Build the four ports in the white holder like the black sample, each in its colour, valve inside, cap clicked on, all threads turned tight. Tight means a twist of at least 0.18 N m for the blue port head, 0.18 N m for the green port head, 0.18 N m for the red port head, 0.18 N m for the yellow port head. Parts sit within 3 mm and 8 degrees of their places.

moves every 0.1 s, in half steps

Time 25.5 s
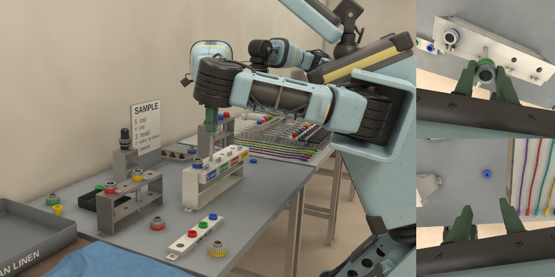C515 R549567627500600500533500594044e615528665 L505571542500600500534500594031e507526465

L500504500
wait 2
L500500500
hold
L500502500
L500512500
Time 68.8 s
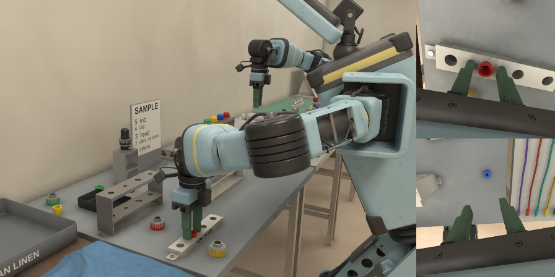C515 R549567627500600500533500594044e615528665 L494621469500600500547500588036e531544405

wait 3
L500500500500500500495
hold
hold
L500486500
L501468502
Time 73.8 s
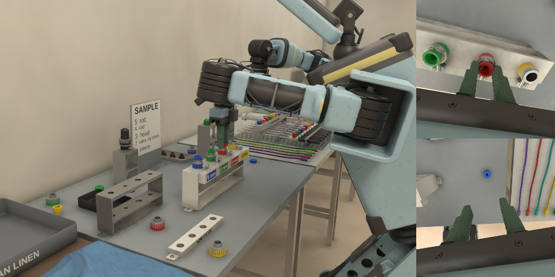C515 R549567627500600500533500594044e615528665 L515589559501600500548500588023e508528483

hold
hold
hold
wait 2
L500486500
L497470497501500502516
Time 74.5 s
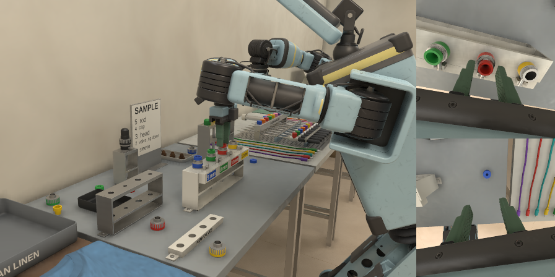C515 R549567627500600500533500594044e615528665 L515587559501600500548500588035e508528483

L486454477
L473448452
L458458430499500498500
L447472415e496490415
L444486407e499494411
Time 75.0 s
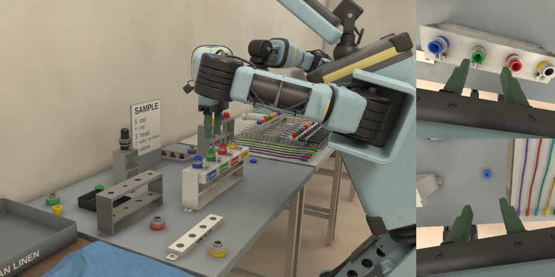C515 R549567627500600500533500594044e615528665 L505576543500600500548499588050e507523468

L444494407e501504413
L445500409e505510418
L444504407e510510418
L444508407e513514421
L444510407e515516427
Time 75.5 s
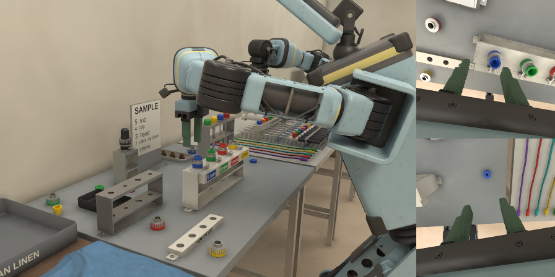C515 R549567627500600500533500594044e615528665 L490577518500600500548499588050e509525445

L445520409e517516433
L446526411e519516438
L449536414
L453546419
L455562427
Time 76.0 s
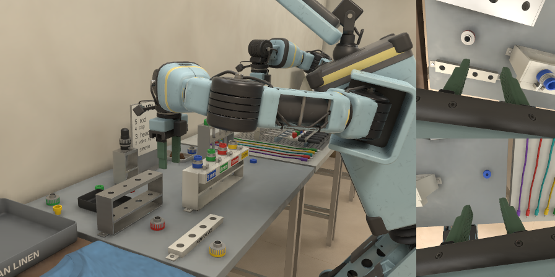C515 R549567627500600500533500594044e615529665 L476586494500600500548500588050e514531429

L461576437
L473584454e508530480
L483584470e502528493
L490568484
L496544495
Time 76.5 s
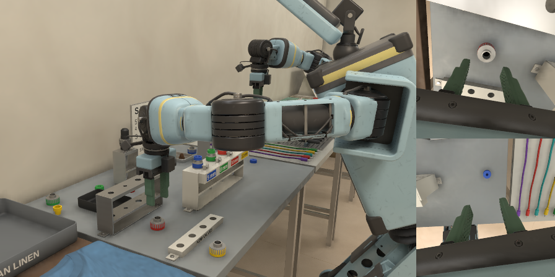C515 R549567627500600500533500594044e615528665 L471607485501600500548500588050e516540424

L500520500
hold
hold
L500500500
L500502500
L500510500
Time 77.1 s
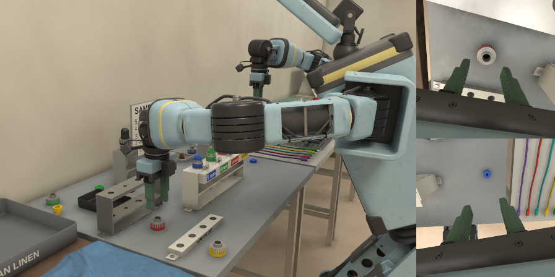C515 R549567627500600500533500594044e615528665 L471609485500600500548500588050e516541424

L498520501
L499536503
L499548503
L499550503
L499542503
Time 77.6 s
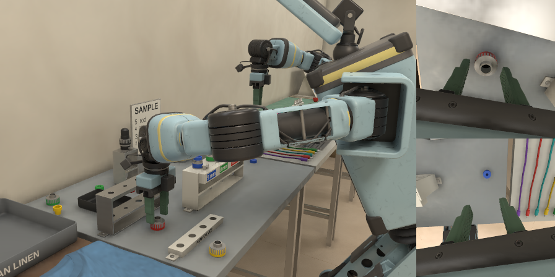C515 R549567627500600500533500594044e615528665 L470619486500600500548500588050e515545426

L501532502
L502524499e498504505
L500512500
hold
L500500500
L500500500500500500480
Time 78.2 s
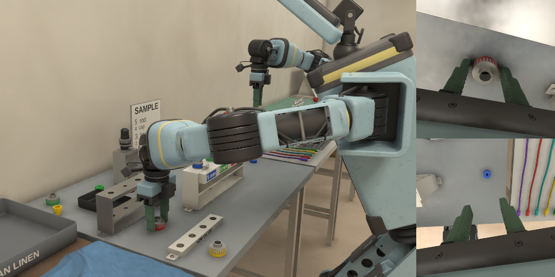C515 R549567627500600500533500594044e615528665 L470624486500600500548500588050e515547427

hold
hold
hold
hold
hold
L500486500500500500490
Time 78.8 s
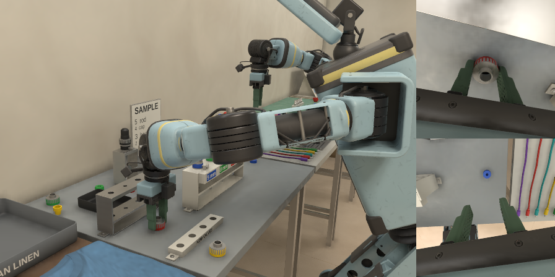C515 R549567627500600500533500594044e615528665 L470623486500600500548500588037e515547427

L500468500500498500500
L501444502500490500500
L504428505500480500500
L509418514500470500500
L514418523500464500500e498462505
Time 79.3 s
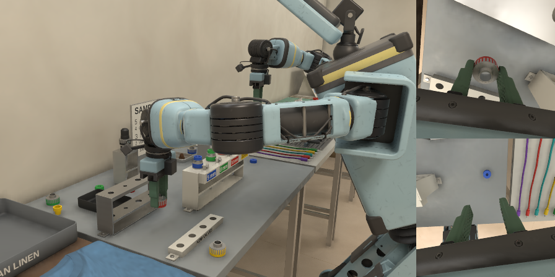C515 R549567627500600500533500594044e615528665 L472606488500600500531500595037e515541425

L520422533499464498500
L525426542499464498500
L530434551500464500500
L532440556500464500500
L536446561500464500500
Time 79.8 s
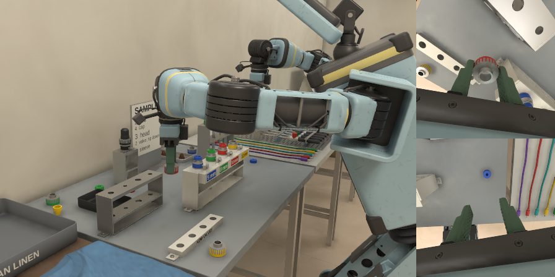C515 R549567627500600500533500594044e615528665 L479588501500600500498500600037e513533431

L539452563500464500500e488468538
L540456565500464500500e487468547
L541460568500464500500e486474550
L542466570500462500500e489472555
L544470571500462500500
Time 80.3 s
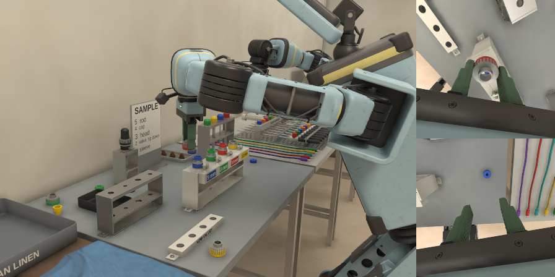C515 R549567627500600500533500594044e615528665 L490577519500600500464500593037e510525443

L544470571500464500500
L544472571500464500500
L544474571502464499500
L545474573502464499500
L545476573500462500500e505470568
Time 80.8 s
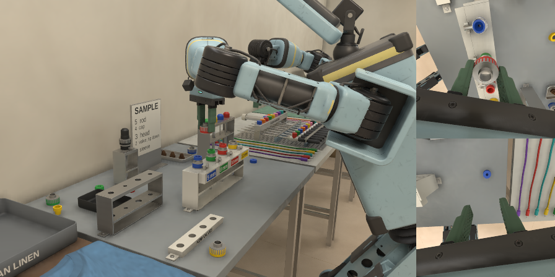C515 R549567627500600500533500594044e615528665 L502570538501600500435500576037e508519460

L543478574501462502500e509468569
L545480575501464502500
L545486573500466500500
L537496563500468500500
L529510547500474500500
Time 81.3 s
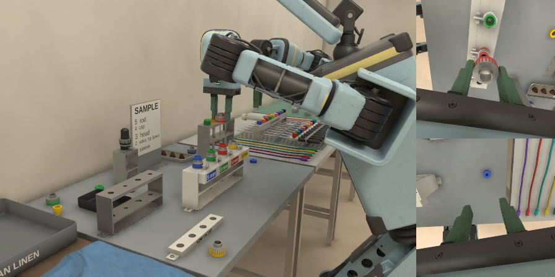C515 R549567627500600500533500594044e615528665 L514567557500600499415500552037e511513479

L517522526502486499500
L505526509502494499500
L500518500
hold
hold
hold
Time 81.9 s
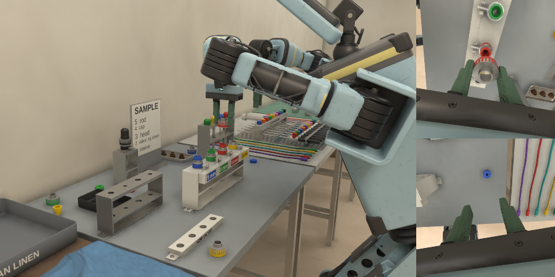C515 R549567627500600500533500594044e615528665 L515571559501600500412500548037e511515482

L499514498
L499530498
L499554498e494520500
L500568500e493526505
L502560499e494526506
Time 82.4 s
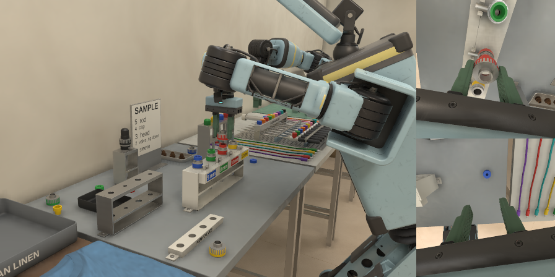C515 R549567627500600500533500594044e615528665 L515583559501600500412501548037e510520482

L500540500
L500520500
hold
hold
L500502500
L501504502
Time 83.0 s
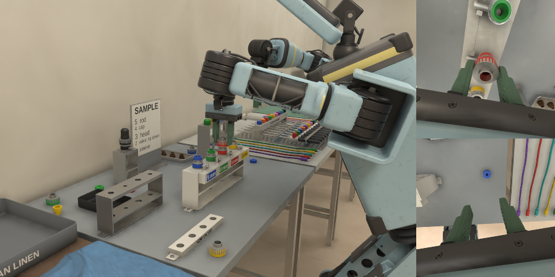C515 R549567627500600500533500594044e615528665 L515587559501600500412500548037e509523483

L501508502
L500510500
hold
hold
L500502500500546500500
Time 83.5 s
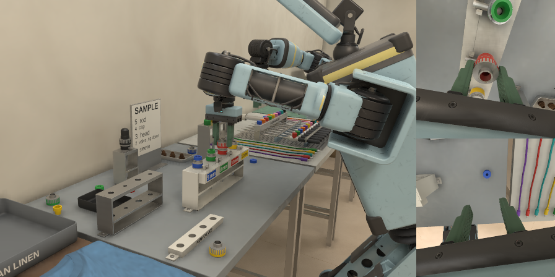C515 R549567627500600500533500594044e615528665 L515588559500600500412500548037e509523483

L500504500500592500500e498508501
L500504500500610500500
L500504500500610500500
L500504500500612500500
L500504500500612500500e497514499
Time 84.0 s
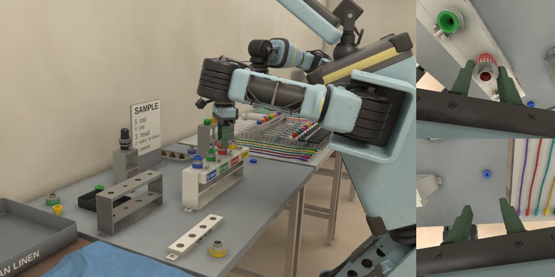C515 R549567627500600500533500594044e615528665 L515588559500600500487500599037e508527483

L500504500500612500500
L502504499500612500500
L502504499500612500500e498510501
L502504499499612498500
L502504499499610498500
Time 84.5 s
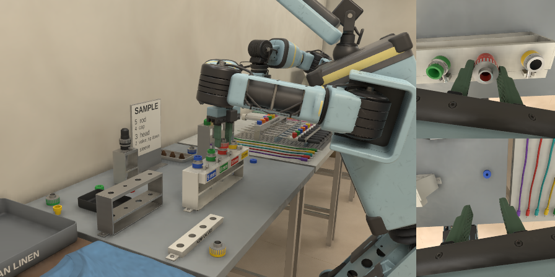C515 R549567627500600500533500594044e615529665 L515588559500600500578500563037e508530483

L502504499500612500500e499510503
L502504499500610500500
L502504499499612498500e499506498
L502504499499612498500
L502504499499612498500
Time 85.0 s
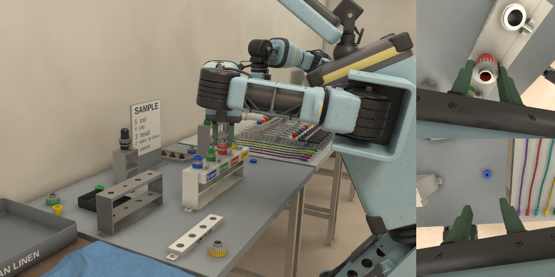C515 R549567627500600500533500594044e615528665 L515588559500600500594500465037e508532483

L502504499499610498500e499512503
L502504499499610498500
L502504499499610498500e499506498
L502504499499612498500
L502504499499610498500
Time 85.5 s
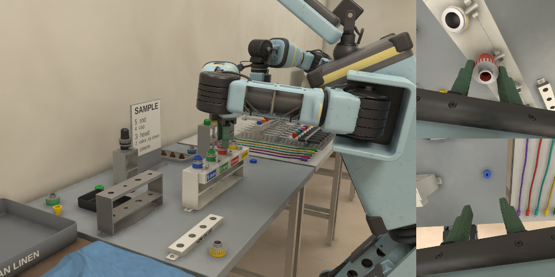C515 R549567627500600500533500594044e615528665 L515589559500600501519500402037e507534482

L500504500499610498500e500504500
L500504500500610500500
L500504500500612500500
L500504500500612500500
L500504500500610500500e499504504
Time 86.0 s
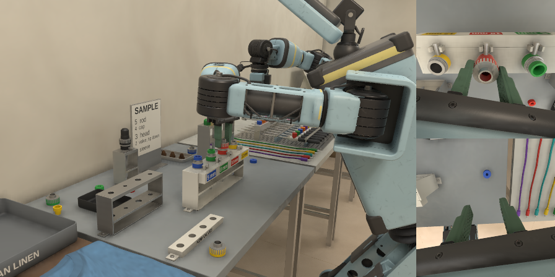C515 R549567627500600500533500594044e615528665 L515589559500600501426501433037e507536482

L500504500500610500500
L500504500498604501510
L500504500498566501500
L500504500500524500500
hold
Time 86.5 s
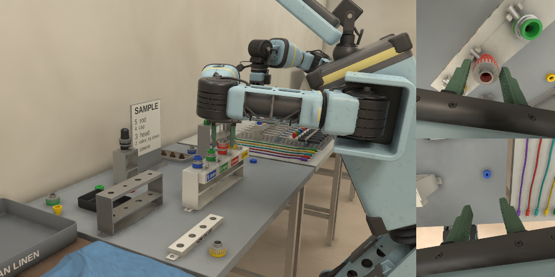C515 R549567627500600500533500594044e615529665 L515589559500600500400500497047e507537483

hold
hold
L500500500500454500500e501494502
L500498500500408500500
L500498500500390500500e501492502
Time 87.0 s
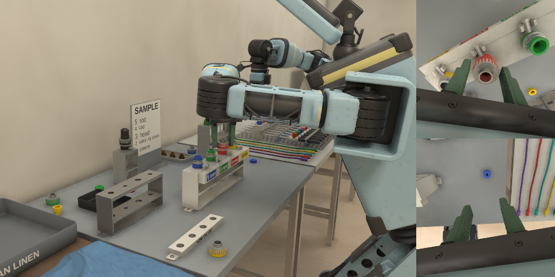C515 R549567627500600500533500594044e615528665 L515589559500600500410500455047e507537483

L502500499500390500500
L500500500500390500500e501494502
L500500500500390500500
L500500500500390500500e501494502
L500500500500390500500
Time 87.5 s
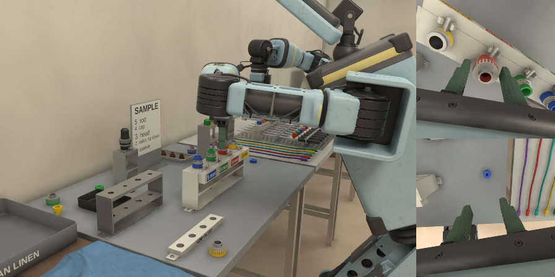C515 R549567627500600500533500594044e615529665 L515589559501600500492500400047e507535483

L500500500500390500500e501490504
L500500500500390500500
L500500500498390501500
L500500500498388501500e501494504
L500500500500388500500
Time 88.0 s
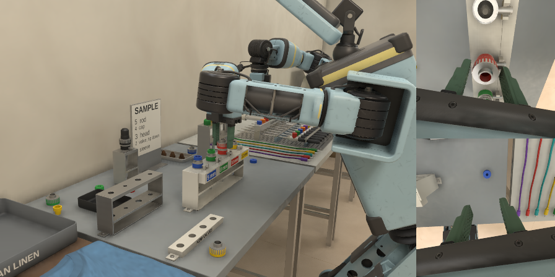C515 R549567627500600500533500594044e615529665 L515589559500600500582500442047e508533483

L500500500501390502500e501488497
L500500500500392500500
L500498500500390500500
L500500500500388500500e501488497
L500500500500390500500
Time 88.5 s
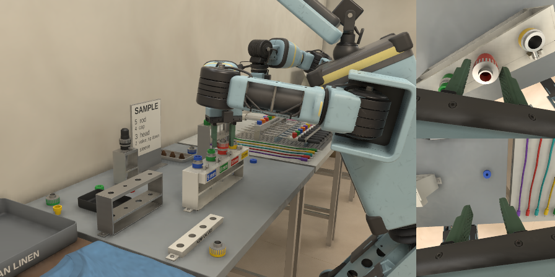C515 R549567627500600500533500594044e615528665 L515589559500600500592500539047e508531483

L500500500500390500500
L500500500500388500500e502488499
L500500500500390500500
L500500500498390501500
L500500500500390500500
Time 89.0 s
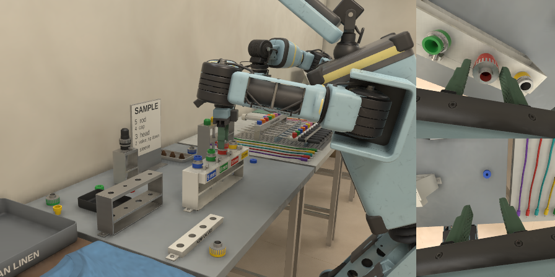C515 R549567627500600500533500594044e615528665 L515589559500600500514500599047e508529483

L500498500501388502500e503484501
L500500500500388500500
L500500500500390500500
L500498500500388500500e503484503
L500500500500398500500
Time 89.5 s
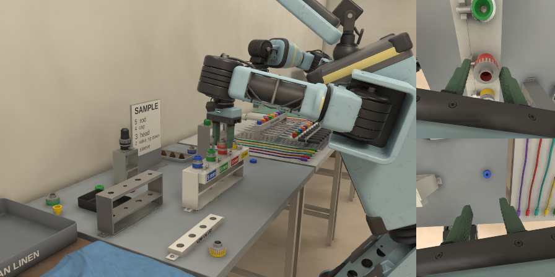C515 R549567627500600500533500594044e615528665 L515589559501600500422500563047e509525483

L500500500501436502500
L500500500500476500500
hold
L500500500500500500483
hold
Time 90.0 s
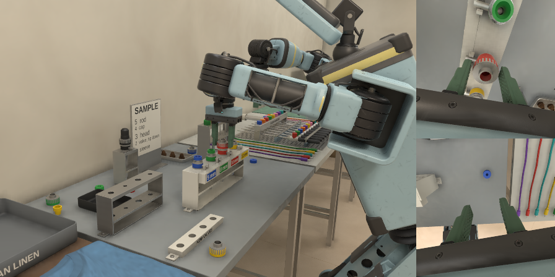C515 R549567627500600500533500594044e615529665 L515589559500600500412500547038e509524483

hold
hold
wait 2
L500500500500546500490
L500500500500592500500e497512499
L500500500500608500500
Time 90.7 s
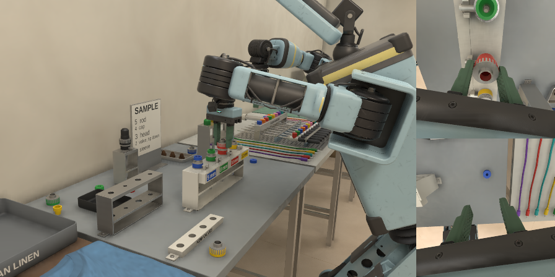C515 R549567627500600500533500594044e615528665 L515589559500600500432500573037e509525483

L500500500499610498500e498510501
L500502500499610498500
L500500500500612500500
L500500500500612500500e498510501
L500500500499610498500
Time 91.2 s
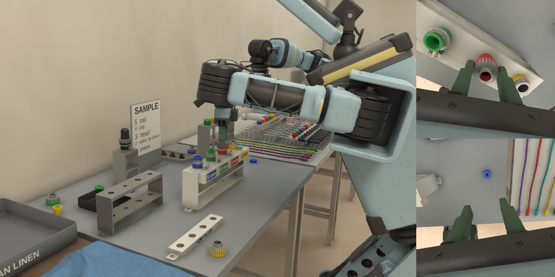C515 R549567627500600500533500594044e615529665 L515589559500600500527500596037e508529483

L500500500500610500500e499506498
L502500499500610500500
L502502499499610498500
L500504500499610498500e498510501
L500500500500610500500
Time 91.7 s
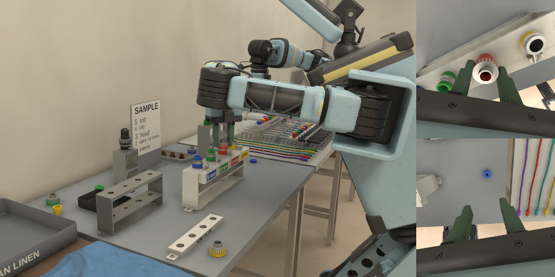C515 R549567627500600500533500594044e615528665 L515589559500600500596500527037e508531483

L500500500500612500500
L500500500499612498500e499506498
L502500499499610498500
L502500499500610500500
L502500499500610500500
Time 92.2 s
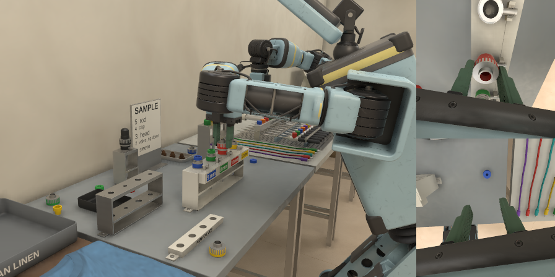C515 R549567627500600500533500594044e615528665 L515589559500600500573500431037e508533483

L502500499499610498500e499502498
L502500499499610498500
L502500499499610498500
L502500499499612498500e500504500
L502500499499612498500
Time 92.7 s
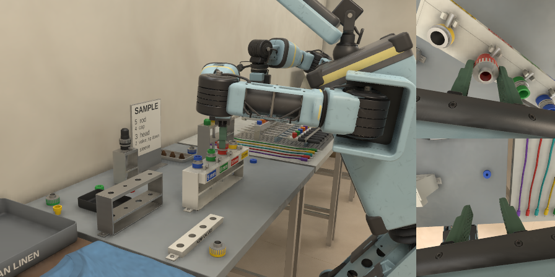C515 R549567627500600500533500594044e615528665 L515589559500600500479500402037e507535482

L502500499500610500500
L502500499500610500500
L502500499499612498500e500502500
L500500500499610498500
L500500500499602498510
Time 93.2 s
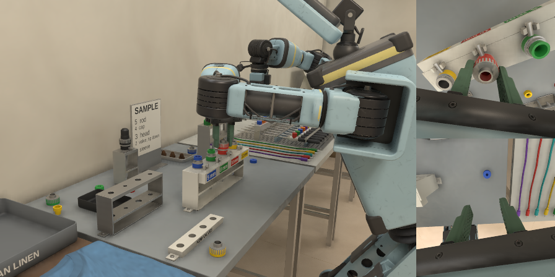C515 R549567627500600500533500594044e615528665 L515589559500600500406500467037e507536483

L500500500500566500500
L500500500500524500500
hold
hold
hold
